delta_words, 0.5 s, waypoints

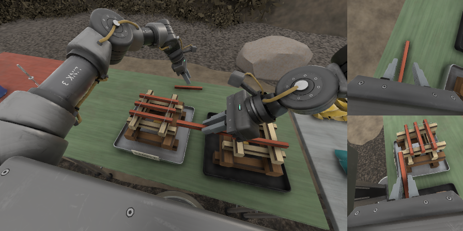R 96 315 202, -63 76 15, 23 0 97, 15. L 81 453 601, 47 88 -5, -9 0 -100, 40. Base. Camera 522, 0 79 61, 100 0 0

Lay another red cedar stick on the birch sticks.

R right 145 down 11 away 24 ccw 1 close 8 L right 0 B500500500
